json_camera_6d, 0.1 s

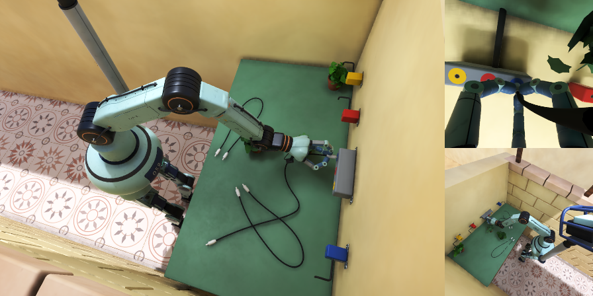R 385 28 949, 96 26 2, 26 -96 13, 8, tips 0 -14 132, 8 4 133, -12 7 133. Base. Camera 1043, -15 -47 -87
{"arm": {"position": [0.385, 0.028, 0.949], "rotation": [-0.052, 0.117, 0.992, 0.257, -0.958, 0.126], "gripper": 0.008, "thumb": [0.000, -0.014, 0.132], "index": [0.008, 0.004, 0.133], "middle": [-0.012, 0.007, 0.133]}, "base": [0.000, 0.000, 0.000]}

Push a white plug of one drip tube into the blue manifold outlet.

{"arm": {"position": [0.391, 0.029, 0.947], "rotation": [-0.053, 0.116, 0.992, 0.258, -0.958, 0.126], "gripper": 0.000, "thumb": [0.000, 0.002, 0.120], "index": [-0.014, -0.008, 0.110], "middle": [0.011, -0.006, 0.112]}, "base": [0.000, 0.000, 0.000]}
